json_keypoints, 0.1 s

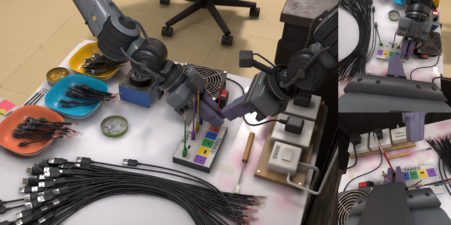R 380 76 51, 15 77 -62, 98 -20 0, 11. L 433 105 126, -13 -63 -76, -98 21 0, 0. Base. Camera 1107 116 780, -70 -15 -70, -19 98 -2
{"right": {"points": [361.8, -16.1, 125.2, 365.1, 79.5, 51.1, 395.6, 73.3, 51.0]}, "left": {"points": [448.3, 180.6, 218.0, 422.8, 106.7, 126.4, 442.4, 102.5, 126.5]}, "base": [0.0, 0.0, 0.000]}

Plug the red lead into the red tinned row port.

{"right": {"points": [361.7, -17.0, 124.2, 370.5, 77.4, 49.9, 390.1, 73.4, 49.9]}, "left": {"points": [448.2, 180.3, 217.9, 422.6, 106.3, 126.4, 442.3, 102.2, 126.4]}, "base": [-0.1, 0.0, 0.000]}
